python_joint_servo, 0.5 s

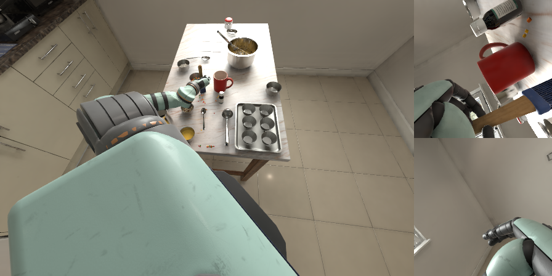R joints 122 51 -76 111 -151 79 -35, 496 54 1396, 50 83 -25, 84 -53 -8, 81, tips 13 -10 103, 18 89 104, 3 90 105. L joints -18 58 -5 106 -33 -42 43, 403 568 917, 45 84 -30, -90 43 -13, 5, tips 14 -26 90, 15 -51 92, 5 -37 54. Torso joints 306. Head 52 60. Camera 66 54 1415, 25 39 -89, 78 -62 -5
right.servo_j([2.121, 0.899, -1.320, 1.941, -2.643, 1.376, -0.603])
right.gripper.move(0.081)
right.move_thumb(0.013, -0.010, 0.103)
right.move_index(0.018, 0.089, 0.104)
right.move_middle(0.003, 0.090, 0.105)
left.servo_j([-0.320, 1.015, -0.088, 1.849, -0.573, -0.728, 0.745])
left.gripper.move(0.005)
left.move_thumb(0.014, -0.026, 0.090)
left.move_index(0.015, -0.051, 0.092)
left.move_middle(0.005, -0.037, 0.054)
torso.move(0.306)
head.move(0.900, 1.052)

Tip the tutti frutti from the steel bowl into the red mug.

right.servo_j([2.120, 0.897, -1.321, 1.942, -2.646, 1.377, -0.601])
left.servo_j([-0.284, 0.876, -0.160, 2.017, -0.434, -1.058, 0.627])
left.gripper.move(0.000)
left.move_thumb(0.016, -0.031, 0.089)
left.move_index(0.016, -0.047, 0.090)
head.move(0.899, 1.050)
